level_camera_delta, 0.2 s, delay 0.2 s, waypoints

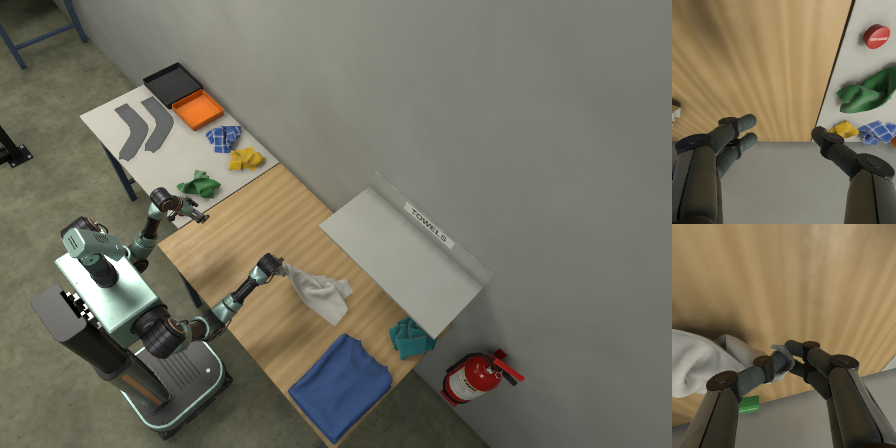R -62 1818 837, 14 91 39, -68 -20 71, 0, tips 0 -6 141, 12 9 145, -12 9 145. L -404 1703 1025, 42 85 33, -62 0 79, 60, tips 0 39 145, 12 -38 147, -12 -38 147. Base. Camera 1944, 9 86 50, 99 -10 0

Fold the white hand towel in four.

R501493502t500523485i500479489m500480490 L500500500500500500501t500500500i500500500m500500500 B500501500
